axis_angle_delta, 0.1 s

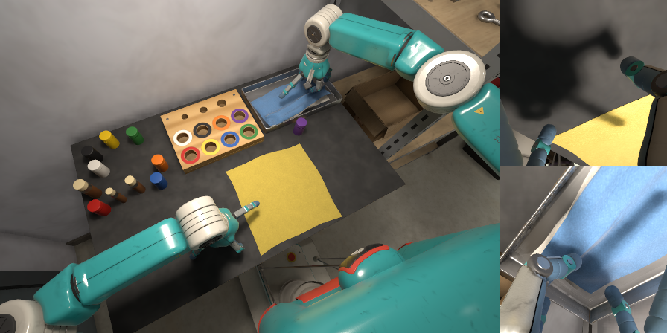R 637 -189 63, 1 -12 -99, 100 8 0, 39, tips 0 -12 123, 101 0 103, 0 41 123, -61 0 123. L 311 201 31, 5 -17 -98, 95 30 -1, 89, tips 0 52 123, 101 0 103, 0 -51 124, -98 0 107. Base. Camera 209 203 642, 37 -18 -91, -36 -93 4

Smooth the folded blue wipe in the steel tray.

right position: 0.2 -1.3 -1.4; rotation: -0.22 -0.62 0.76 0.1; gripper: 4.0; thumb: 0.0 0.0 0.0; index: -0.1 0.0 0.1; middle: 0.0 0.0 0.0; ring: 0.0 0.0 0.0
left position: 0.0 0.0 0.0; gripper: 8.9; thumb: 0.0 -0.1 0.0; index: 0.0 0.0 0.0; middle: 0.0 0.1 0.0; ring: 0.0 0.0 -0.1
base: 0.0 0.0 0.0
